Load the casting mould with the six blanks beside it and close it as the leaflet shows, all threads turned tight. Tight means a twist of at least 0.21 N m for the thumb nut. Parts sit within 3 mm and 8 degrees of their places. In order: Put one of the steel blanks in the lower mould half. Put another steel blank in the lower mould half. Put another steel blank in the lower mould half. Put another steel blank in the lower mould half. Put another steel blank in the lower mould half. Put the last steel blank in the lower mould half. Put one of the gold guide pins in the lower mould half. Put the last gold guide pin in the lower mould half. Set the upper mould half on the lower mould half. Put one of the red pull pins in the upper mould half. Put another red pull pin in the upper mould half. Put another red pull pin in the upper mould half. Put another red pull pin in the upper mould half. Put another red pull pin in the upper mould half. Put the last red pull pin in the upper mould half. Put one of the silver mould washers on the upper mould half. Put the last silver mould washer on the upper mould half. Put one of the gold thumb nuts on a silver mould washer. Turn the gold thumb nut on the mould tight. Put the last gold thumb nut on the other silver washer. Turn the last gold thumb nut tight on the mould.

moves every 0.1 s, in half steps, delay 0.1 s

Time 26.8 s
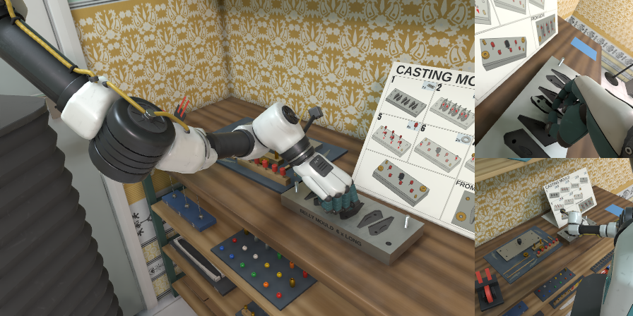C529 R541627410515598510570496429000t518535607i519556608m507544568r490542560l479540555e457558371

Rt500499500i500499500
Rt500497500i500502500
Rt500495501i499504500
Ri499505500
hold
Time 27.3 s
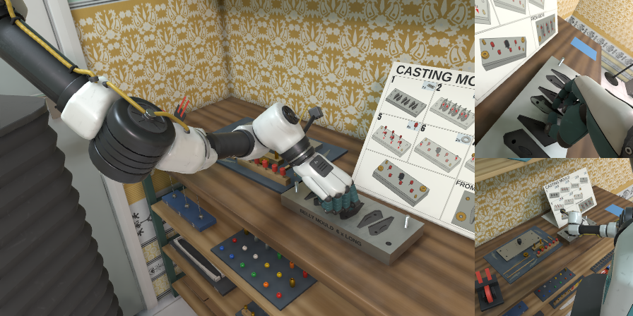C529 R541627410515598510570496429002t518534607i519557608m507544568r490542560l479540555e457558371

Rt500498500i500501500
hold
Rt500498500
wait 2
R499484502
R499472502
R499466502t500502500i500501500m500500502r500500502l500500502
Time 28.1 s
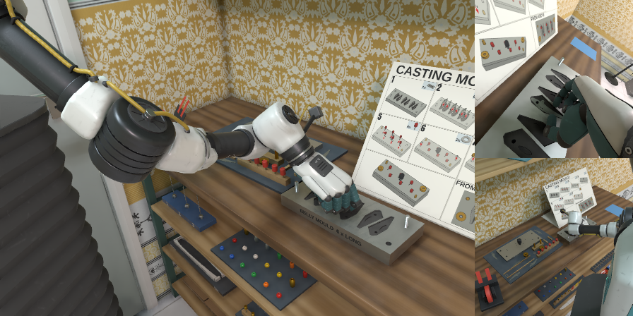C529 R541626410515598510570497429008t518530607i518561608m507544568r490542560l479540555e457557371

R499470502m500500504l500499502
R497482500m500500504l500499504
Rm500500504r499500502
Ri500500499
Rr500500502
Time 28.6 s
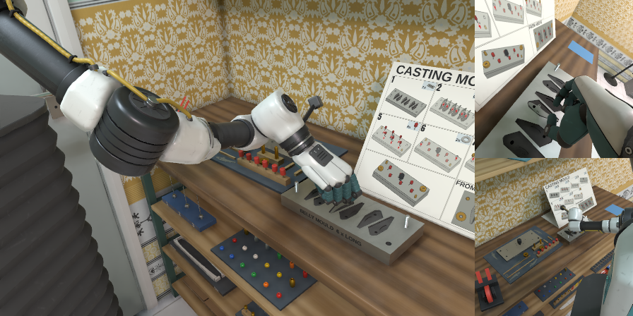C529 R541621410515598510570496429006t518531607i518562608m507544573r490542563l478539558e460553368

Rt500501500i500501500
Rt512507502i499506503m499499504r500500502
Rt534522499i498536511m498509530r500496516l501498505
Rt544538489i501561502m496551551r497522548l497507529
Rt533550475i508566486m498596531r492573549l488543544
Rt507551468i508540483m500592498r493604511l478576523
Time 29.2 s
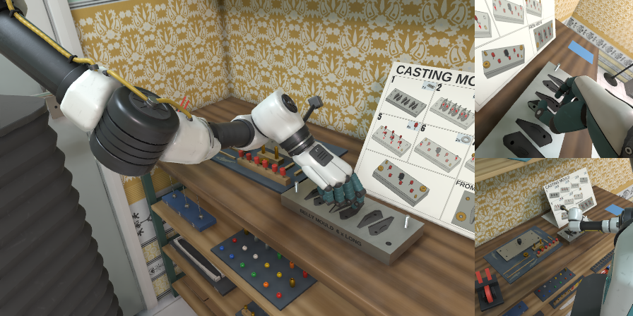C529 R541621410515598510570496429006t542545609i516585618m505546595r490538576l479537563e460553368

Rt490536475i507516490m502553480l483571497
Rt493515487i504507494m501516489r500524487l495537486
Rt495502501i503500500m500499501r501501499l501512491
Rt495492511i503490509m500451519r502472516l502497502
Rt488485517i502478517m501404497r505423508l508458514
